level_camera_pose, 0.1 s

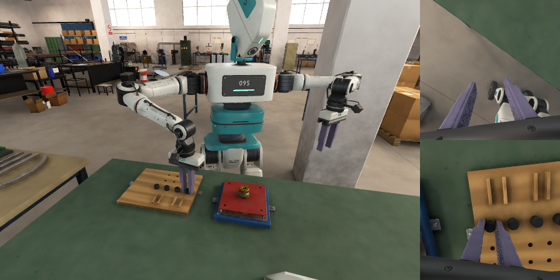R -85 524 635, 0 100 0, -90 0 44, 21. L 507 403 783, 0 100 0, -85 0 -52, 54. Base. Camera 539, 0 43 90, 100 -1 0
R479631409500600500410500544021 L627601446500600500415500448054 B500500500

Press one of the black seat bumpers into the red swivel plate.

R479629408500600500410500544016
